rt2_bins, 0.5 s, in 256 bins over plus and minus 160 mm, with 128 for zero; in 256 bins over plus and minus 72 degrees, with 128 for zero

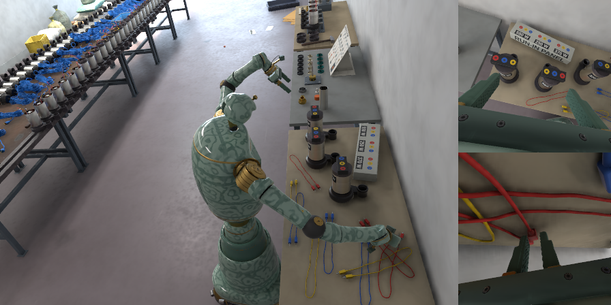R 632 -436 23, 63 31 -71, -44 90 0, 19. L 454 345 477, 60 -22 -77, -34 -94 0, 110. Base. Camera -113 -1324 1428, 8 79 -61, 96 -23 -17

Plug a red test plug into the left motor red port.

0 130 129 123 128 128 128 211 128 128 128 128 128 128 0 128 128 128
